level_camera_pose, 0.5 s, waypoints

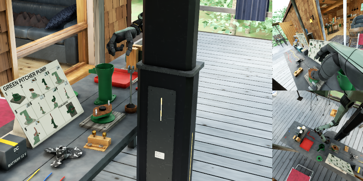R -71 666 2106, -2 62 -79, -100 -8 -4, 50, tips 19 22 148, 31 91 150, 8 91 150, -14 48 80. Base. Camera 1761, 0 38 92, 100 -1 0
R482666777498562421400492496050t500500500i500500500m500500500r500500500 B500500500

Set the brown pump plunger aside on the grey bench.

R495672785477546414403498525050i500499500m500499499r500500499
